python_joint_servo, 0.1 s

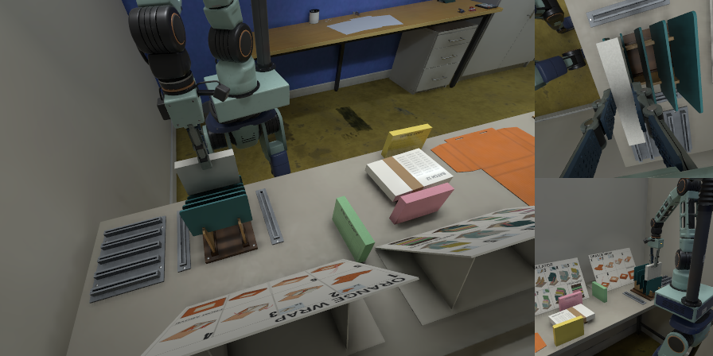R joints 46 10 19 123 -4 47 -110, 361 -179 249, 1 -1 -100, 100 -8 1, 24. Torso joints 415. Base. Camera 842 -151 638, -66 17 -73, 34 94 -8
arm.servo_j([0.804, 0.168, 0.335, 2.149, -0.077, 0.826, -1.915])
arm.gripper.move(0.024)
torso.move(0.415)
base.move(0.000, 0.000, 0.000)

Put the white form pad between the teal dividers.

arm.servo_j([0.818, 0.207, 0.352, 2.166, -0.100, 0.778, -1.894])
arm.gripper.move(0.017)
